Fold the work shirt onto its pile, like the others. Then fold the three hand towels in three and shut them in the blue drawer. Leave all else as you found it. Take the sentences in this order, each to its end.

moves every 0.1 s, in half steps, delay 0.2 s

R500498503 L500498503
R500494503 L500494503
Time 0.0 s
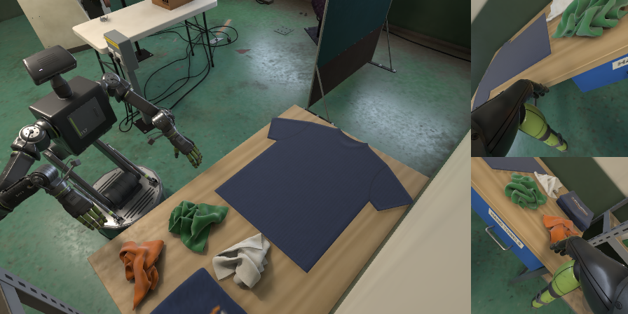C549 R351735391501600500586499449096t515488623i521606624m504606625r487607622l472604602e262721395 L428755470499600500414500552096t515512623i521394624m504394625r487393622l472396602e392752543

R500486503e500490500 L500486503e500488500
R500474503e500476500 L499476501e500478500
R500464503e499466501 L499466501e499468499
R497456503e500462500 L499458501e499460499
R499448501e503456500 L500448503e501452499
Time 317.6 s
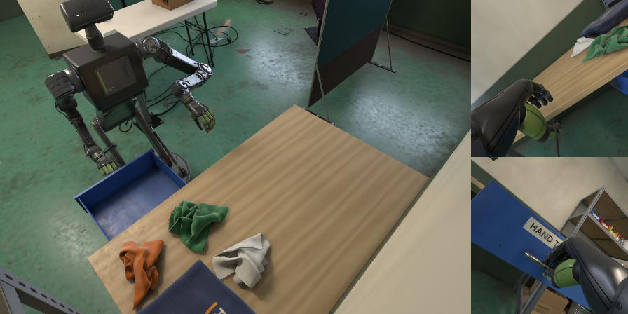C549 R333790479555558440539419457003t514540624i522557625m503558625r488559622l472555609e264728558 L450735502530590468439544566048t515485624i521422625m504422625r487421622l472419609e442725605

R495494511e490492499
R493494513e489492498
R493494513e487492499
R493494513e487492499
R493494513e489492498
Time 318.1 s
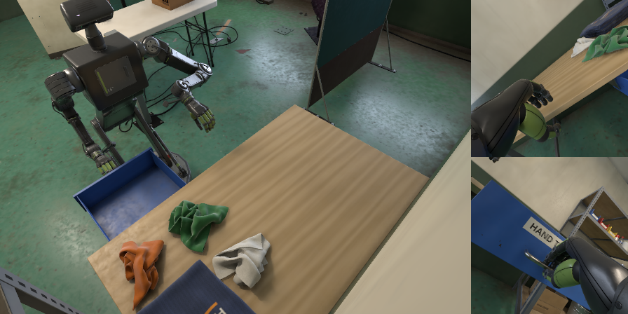C549 R331790481555558440539419457003t515540624i522557625m503558625r488559622l472555609e261727557 L450735502530590468439544566048t515485624i521422625m504422625r487421622l472419609e442725605

R500498500500500500500
hold
L499500501
hold
hold
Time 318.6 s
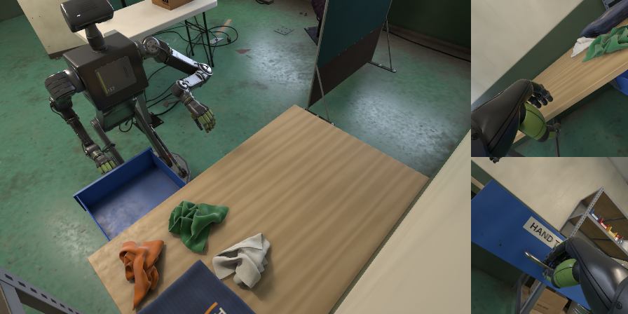C549 R331790482555558440539419457003t515540624i522557625m503558625r488559622l472555609e259727556 L450735502530590468439544566048t515485624i521422625m504422625r487421622l472419609e442725605

hold
R500498500
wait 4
R500500500
hold
hold
hold
R500498500t502519492i498490496m501495498r500497499
R499496501501498499500t500503499i500498500m500499500r500499500e488496492
Rt500498500i500502500m500502500r500502500l500502500e488496492
Rt500497500i501503500m500504500r500504500l500504500
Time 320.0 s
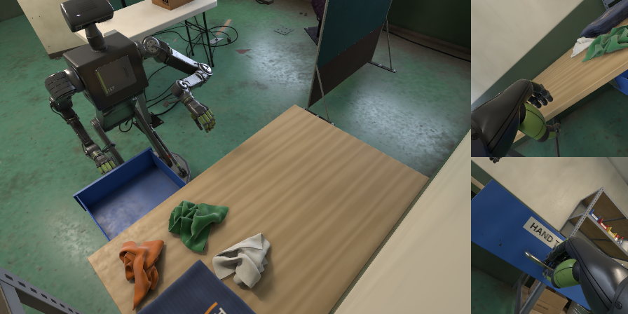C549 R331790482555558440539419457003t515540624i522557625m504559625r488560622l472555609e260727555 L450735502530590468439544566048t515485624i521422625m504422625r487421622l472419609e442726605

Rt500491499i500507499m500508499r501504499l500510500
Rt501483500i500515500m500514500r500510500l500516500
R499498501t500486500i499511500m500509500r500509500l500513500
R497496503i499506500l500509500e489494495
R495492506t500498500i499500500e481490494
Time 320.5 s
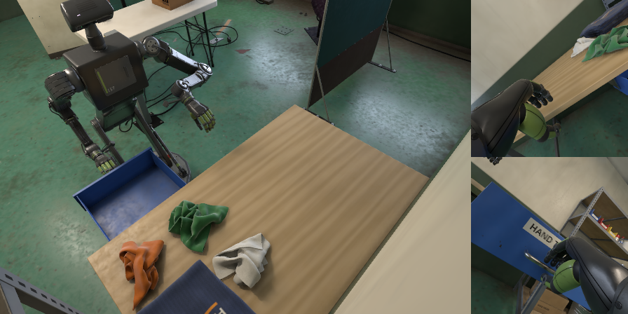C549 R330790482556558441539419457028t515526624i522569625m503570625r488568622l472568610e258726554 L450735502530590468439544566048t515485624i521422625m504422625r487421622l472419609e442726605

R489488509e481486496
R488486513e482482502
R486484515e480480501
R486484515e480478501
R485484513e483478501
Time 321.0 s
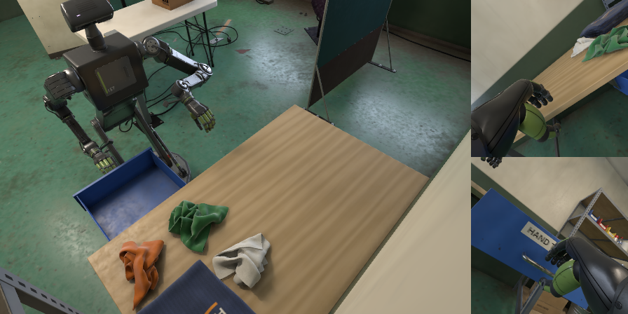C549 R328787485556558441539419457035t515522624i521571625m503572625r488572622l472574610e254723554 L450735502530590468439544566048t515485624i521422625m504422625r487421622l472419609e442726605

R490490507e489486500
Re496496499
hold
R501500499
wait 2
R501500499
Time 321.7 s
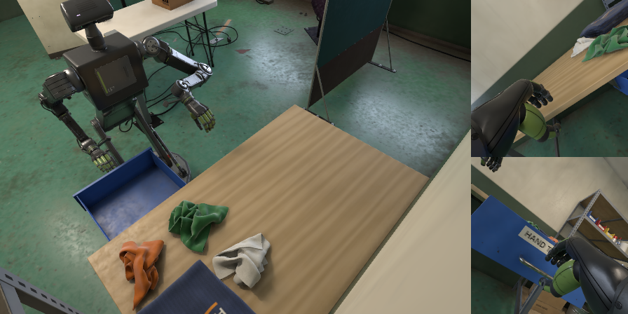C549 R325784487556558440539418457035t515522624i521571625m503572625r488572622l472574610e251719554 L450735502530590468439544566048t515485624i521422625m504422625r487421622l472419609e442725605

hold
R501500499
hold
R501500499
hold
R501496499 L501496499
R501484499e500484500 L501484499e500484500
R501466499e500466500 L501468499e500466500
R499454499e499454501 L500452497e501456499
R500446497e496450502 L500446497e504456496
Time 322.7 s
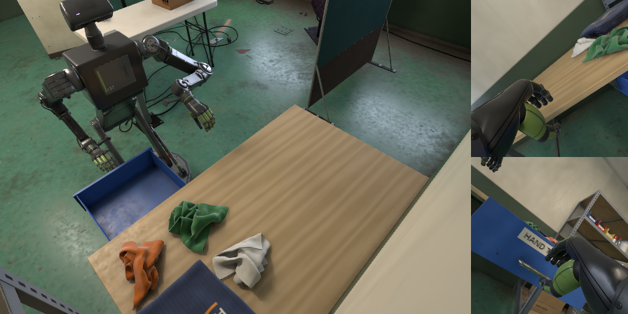C549 R326782487556558440539418457035t515522624i521571625m503572625r488572622l472574610e251718554 L450732502530590468439544566048t515485624i521422625m504422625r487421622l472419609e442724605

R501452499e496454502 L501452499e503458497
R501460499e500460500 L501462499e500462500
R501462499e503462500 L501464499e499462501
R501458499e500460500 L500460497e500460500
R500460497e500460500 L501462499e500460500
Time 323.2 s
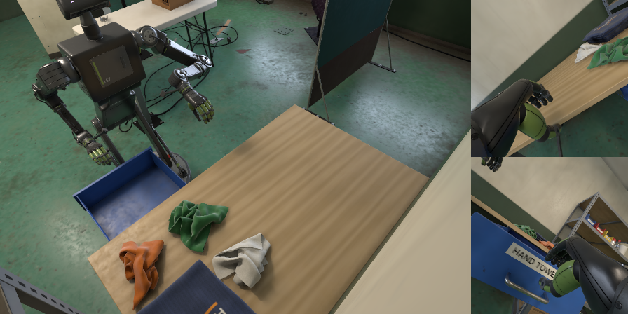C549 R326770487556558441539419457035t515522624i521571625m503572625r488572622l472574610e250706554 L450720502530590468439544566048t515485624i521422625m504422625r487421622l472419609e443713604

R499470499e503466497 L501470499e497464503
R500484500e504480496 L501482499e496474504
L499494499e497488503
L499500499
hold
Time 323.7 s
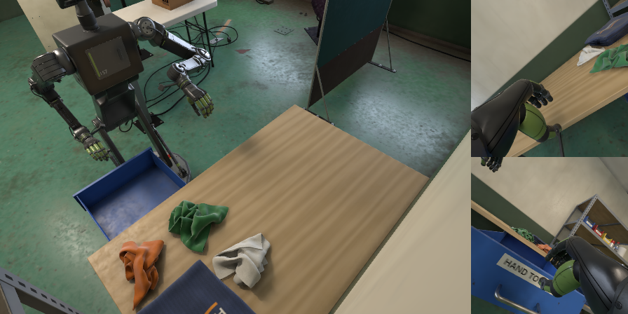C549 R326762487556558440539419457035t515522624i521571625m503572625r488572622l472574610e251697554 L450712502530590468439544566048t515485624i521422625m504422625r487421622l472419609e442703605

hold
R504482493501500501500t500497500i500503500m501502500r500503500l500503500e487488496
R508464486504500504500t500495500i500505500m501504500r500505500l500505500e476478491
R515448478507500507500e468470487
R520440470506500508500e473472491
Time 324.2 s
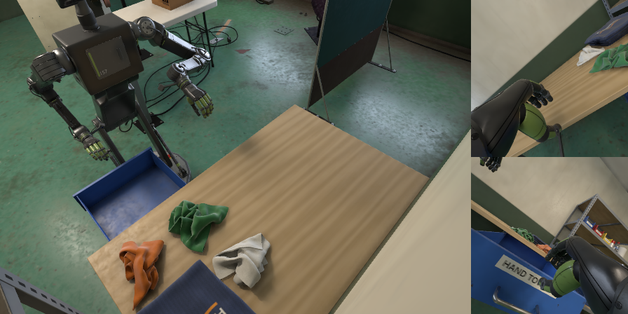C549 R326760486555559441540419457037t515521624i521573625m504573625r488573622l472575610e250696553 L450712502530590468439544566048t515485624i521422625m504422625r487421622l472419609e442703605

R523440458509500511500
R525444447512500511500
R529448437513500512500
R529454428513500512500
R527458421513500512500
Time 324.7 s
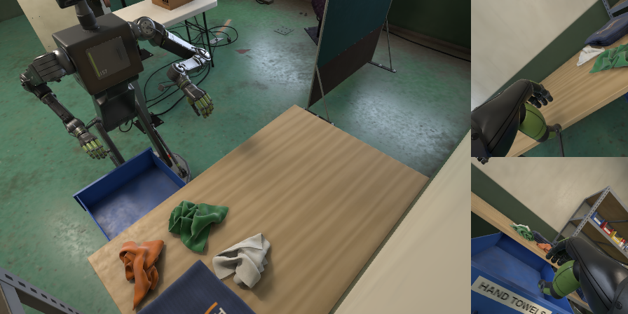C549 R332746476549569447547428450044t515517624i521576625m504576625r488577622l472579610e245691552 L450712502530590468439544566048t515485624i521422625m504422625r487421622l472419609e442703605

R524460419515500514500
R521462419515500514500
R519462419515500514500e539574435
R516462422512496514500e517562400
R512460420512494514500e503546377
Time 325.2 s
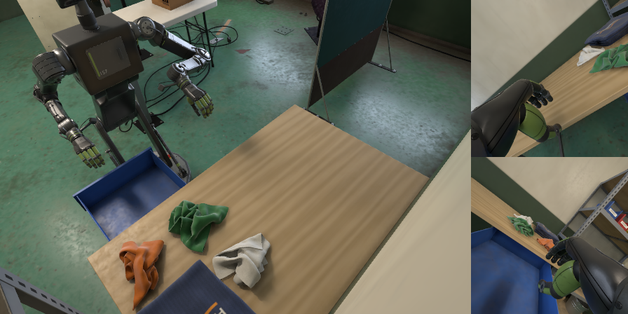C549 R338735455541581457555441441044t515517624i521576625m504576625r488577622l472579610e254705548 L450712502530590468439544566048t515485624i521422625m504422625r487421622l472419609e442703605

R510460419512492514500
R507462419513492515500
R506462421513492515500
R504462419512492514500
R503464423510492512500
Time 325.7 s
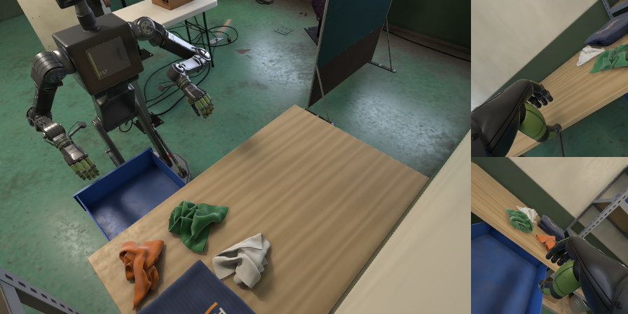C549 R341726434532590470566456439044t515517624i521576625m504576625r488577622l472579610e256716514 L450712502530590468439544566048t515485624i521422625m504422625r487421622l472419609e442703605

R499466431510494512500
R497472445509494508500
R497480462506496505500
R498488482
hold
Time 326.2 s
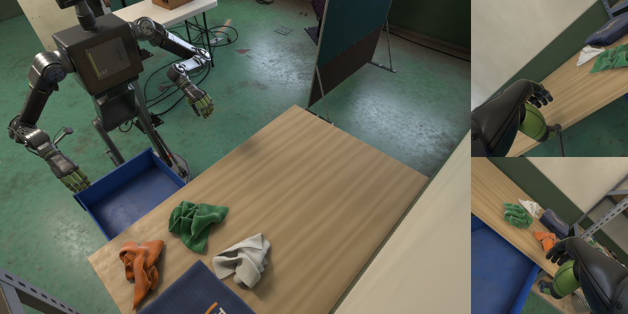C549 R341718415524595481574470440044t515517624i521576625m504576625r488577622l472579610e255708483 L450713502530590468439544566048t515485624i521422625m504422625r487421622l472419609e442703605

hold
hold
hold
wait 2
R500496506
hold
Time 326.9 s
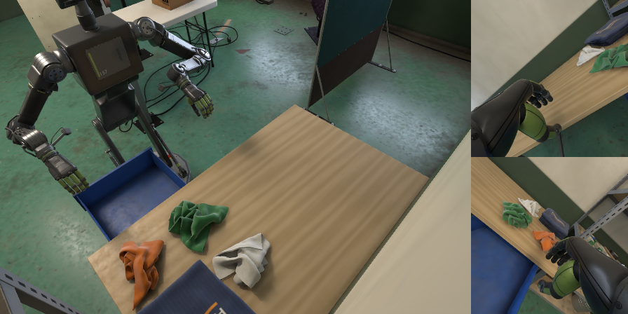C549 R341717414523596482575470440044t515517624i521576625m504576625r488577622l472579610e256706480 L450713502530590468439544566048t515485624i521422625m504422625r487421622l472419609e442703605

hold
R499498501
hold
B501503499
B504510498
B509521496
B513532493
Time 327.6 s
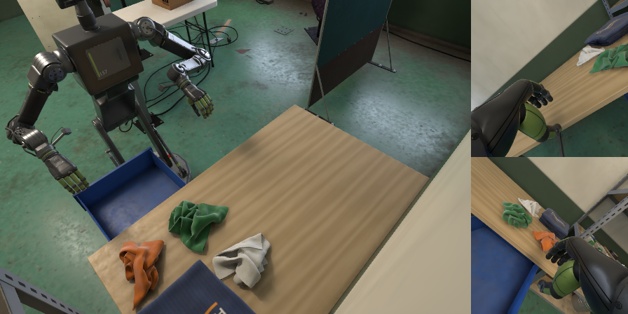C549 R341717414523596482574470440044t515517624i521576625m504576625r488577622l472579610e256706480 L450712502530590468439544566048t515485624i521422625m504422625r487421622l472419609e443703605

B517542491
B521550490
B524556489
B525559488
B525560487
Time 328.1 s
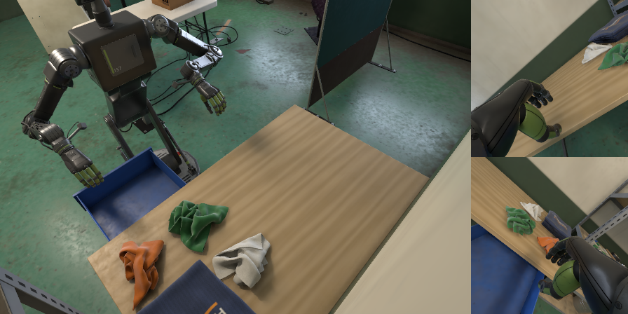C549 R356717421523595481573470438044t515517624i521576625m504576625r488577622l472579610e273706489 L467712506529590467441544568048t515485624i521422625m504422625r487421622l472419609e462703610

B525559487
B524556488
B521551490
B518544491
B514535493
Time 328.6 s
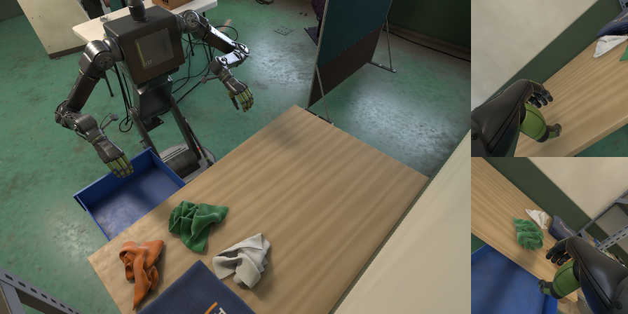C549 R382717432522596480570470435044t515517624i521576625m504576625r488577622l472579610e302706503 L497713511527590466444544570048t515485624i521422625m504422625r487421622l472419609e497703614

B510524495
B505512498
B504504499
B509501497
B518503493
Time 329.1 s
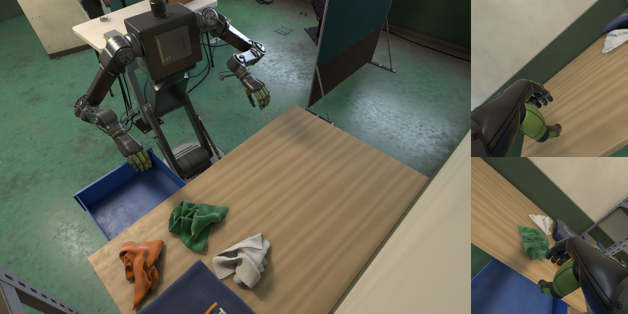C549 R397717437521596479569471433044t515517624i521576625m504576625r488577622l472579610e317706510 L514713514526590465446544572048t515485624i521422625m504422625r487421622l472419609e515703616

B527505490
B536507487
B544508485
B550509483
B555509481
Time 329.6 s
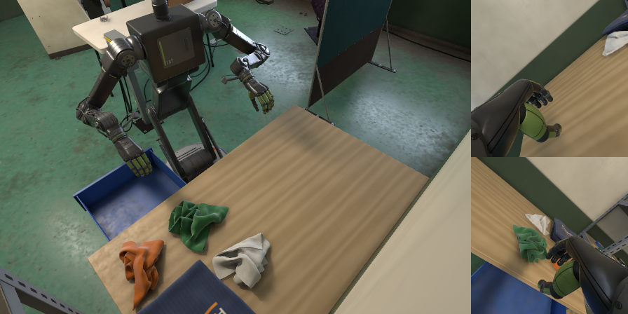C549 R399717430521595479566470431044t515517624i521576625m504576625r488577622l472579610e324706505 L519712503526590464448544573048t515485624i521422625m504422625r487421622l472419609e524703606

B558509479
B560510479
B560510479
B557510480
B554509481
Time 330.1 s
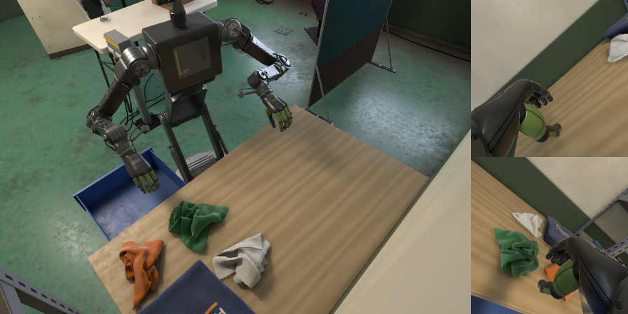C549 R410717409519595477561470427044t515517624i521576625m504576625r488577622l472579610e340706490 L535712474523590463453544577048t515485624i521422625m504422625r487421622l472419609e547703576

B549508483
B543507485
B535507488
B527505490
B518503494
